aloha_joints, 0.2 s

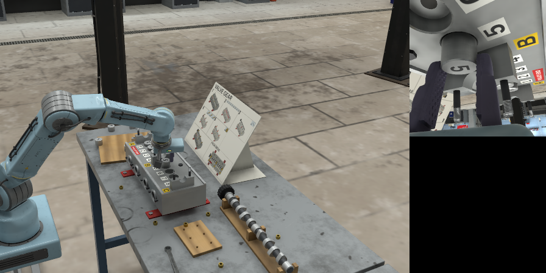R joints 53 34 53 93 -25 72 -99, 565 -98 140, 10 36 -93, -96 27 0, 31. Torso joints 438. Base. Camera 71 -1447 922, 40 81 -43, 90 -44 1
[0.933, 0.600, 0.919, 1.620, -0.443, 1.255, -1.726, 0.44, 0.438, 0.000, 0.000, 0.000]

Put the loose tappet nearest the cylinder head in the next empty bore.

[0.943, 0.620, 0.934, 1.642, -0.456, 1.218, -1.701, 0.02, 0.438, 0.000, 0.000, 0.000]
